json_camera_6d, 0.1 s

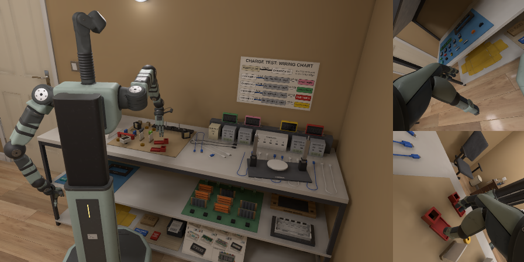R -231 14 1833, -3 91 41, 11 41 -91, 51, tips 13 8 104, 20 71 105, 5 72 105, -8 34 56. L -834 421 1692, -2 91 41, 4 41 -91, 81, tips 13 10 103, 18 -89 104, 3 -90 105, -11 -90 102. Base. Camera 1620, 3 -92 -40
{"right": {"position": [-0.231, 0.014, 1.833], "rotation": [0.993, -0.021, 0.115, 0.114, 0.409, -0.905], "gripper": 0.051, "thumb": [0.013, 0.008, 0.104], "index": [0.020, 0.071, 0.105], "middle": [0.005, 0.072, 0.105], "ring": [-0.008, 0.034, 0.056]}, "left": {"position": [-0.834, 0.421, 1.692], "rotation": [0.999, 0.000, 0.039, 0.035, 0.412, -0.910], "gripper": 0.081, "thumb": [0.013, 0.010, 0.103], "index": [0.018, -0.089, 0.104], "middle": [0.003, -0.090, 0.105], "ring": [-0.011, -0.090, 0.102]}, "base": [0.000, 0.000, 0.000]}

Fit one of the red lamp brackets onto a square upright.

{"right": {"position": [-0.241, 0.027, 1.842], "rotation": [0.994, -0.020, 0.112, 0.110, 0.409, -0.906], "gripper": 0.051, "thumb": [0.013, 0.007, 0.104], "index": [0.020, 0.071, 0.105], "middle": [0.005, 0.072, 0.105], "ring": [-0.008, 0.034, 0.055]}, "left": {"position": [-0.834, 0.421, 1.691], "rotation": [0.999, 0.000, 0.039, 0.035, 0.413, -0.910], "gripper": 0.081, "thumb": [0.013, 0.010, 0.103], "index": [0.018, -0.089, 0.104], "middle": [0.003, -0.089, 0.105], "ring": [-0.011, -0.090, 0.102]}, "base": [0.000, 0.000, 0.000]}
